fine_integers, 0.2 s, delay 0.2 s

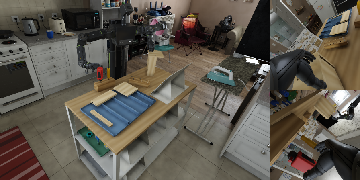R 531 -519 961, 99 -10 -4, 11 98 16, 72, tips 12 -3 105, 18 82 105, 3 82 105, -10 81 103, -23 81 89. L 489 79 1065, 1 0 -100, -96 27 -1, 70, tips 13 2 104, 18 -80 105, 4 -81 105, -11 -81 102, -24 -82 89. Base. Camera 1744 -946 1646, -67 47 -57, 53 84 7
53054,-51912,96130,2148,15999,482,7235,1234,-325,10454,1776,8173,10542,342,8167,10541,-1020,8150,10253,-2314,8098,8937,48918,7907,106517,-18962,25006,-76,6988,1269,191,10430,1785,-8026,10545,362,-8089,10513,-1062,-8100,10226,-2378,-8156,8912,0,0,0

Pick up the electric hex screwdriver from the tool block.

52932,-51954,95347,618,15684,-613,7237,1227,-326,10451,1778,8156,10545,344,8185,10540,-1018,8167,10251,-2340,8237,8921,48893,7913,106530,-18965,25010,-96,6969,1328,260,10413,1791,-8034,10544,367,-8095,10508,-1062,-8155,10231,-2374,-8145,8916,9,14,-1
